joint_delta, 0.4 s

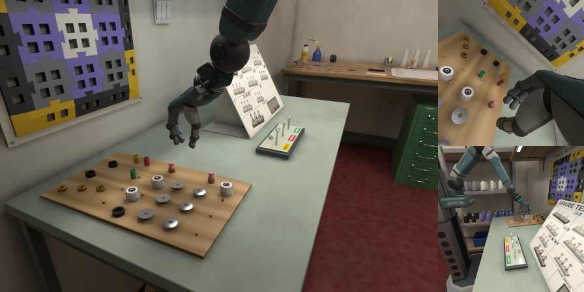R joints 16 42 111 -10 0, 606 -145 107, 0 0 -100, 96 -28 0, 26, tips 15 26 124, 24 68 126, 6 67 125. Torso joints 702. Base. Camera 316 395 375, 32 -85 -42, -93 -36 0

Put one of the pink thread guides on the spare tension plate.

R500489503508500501t500500500i500500500m500500500 T458 B500500500
